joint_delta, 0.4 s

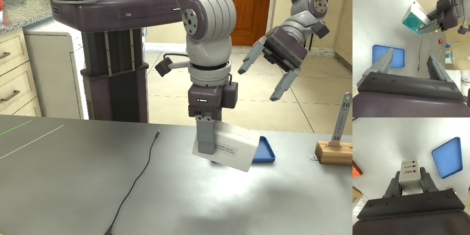R joints 0 51 29 58 8 43 -39, 551 -165 981, -2 10 -100, -55 83 9, 44. L joints 2 41 43 67 -106 -56 -96, 509 23 1037, 9 -80 -60, -60 -52 61, 85. Torso joints 868. Camera 909 -522 1284, -70 54 -46, 61 79 0

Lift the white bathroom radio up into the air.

R506475523513546485207490 L464537479419436488360499
